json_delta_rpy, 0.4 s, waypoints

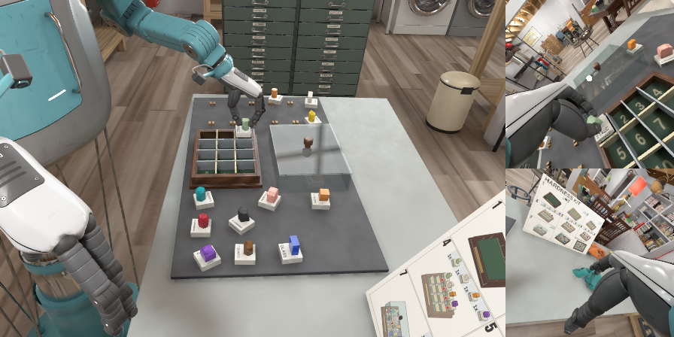R 484 -190 295, 0 0 -100, 100 0 0, 96, tips 15 -12 123, 21 106 124, 4 106 125. L 285 420 86, 0 -2 -100, -83 -56 1, 13, tips 15 -32 124, 21 -60 125, 4 -60 125. Base. Camera 721 -289 584, -40 68 -62, 85 52 2

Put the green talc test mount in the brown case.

{"left": {"position": {"x": 0.1, "y": 0.1, "z": -20.2}, "grip": 0.00, "thumb": {"thumb_x": 1.1, "thumb_y": -8.9, "thumb_z": -2.6}, "index": {"index_x": -0.5, "index_y": 6.8, "index_z": -2.1}, "middle": {"middle_x": 0.4, "middle_y": 3.6, "middle_z": -2.1}}, "base": {"forward": 0.0, "left": -0.1, "turn_left": 0.0}}
